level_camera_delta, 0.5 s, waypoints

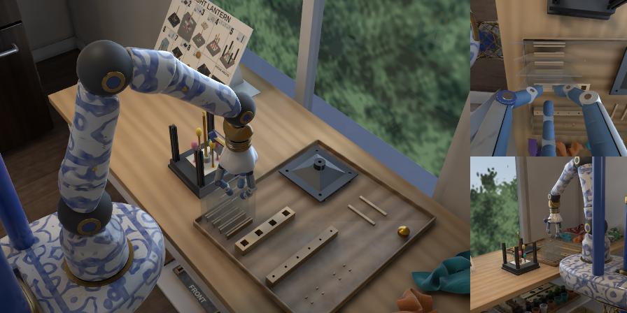R 5 972 921, 0 100 0, 98 0 21, 22, tips 0 -19 147, 16 10 147, -17 9 147. Base. Camera 1135, 0 68 73, 100 0 0

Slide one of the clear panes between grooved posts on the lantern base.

R500530502499501498501i500500500m500500500
